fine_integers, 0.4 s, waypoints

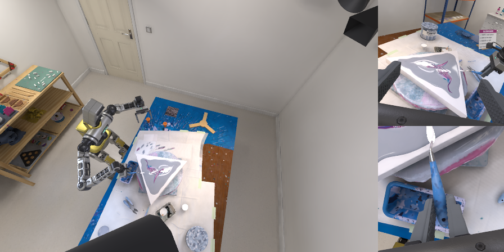R 450 -266 971, 25 13 -96, 46 -89 0, 17. L 449 161 1219, 59 -75 -29, -79 -62 0, 110. Base. Camera 986 -613 2489, -9 55 -83, 96 27 7
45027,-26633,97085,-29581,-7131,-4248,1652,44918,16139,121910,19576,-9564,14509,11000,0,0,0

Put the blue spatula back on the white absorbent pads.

50372,-37472,97674,-30503,-1263,-6964,1005,44931,16143,121906,19583,-9563,14508,11000,-24,-1,-1
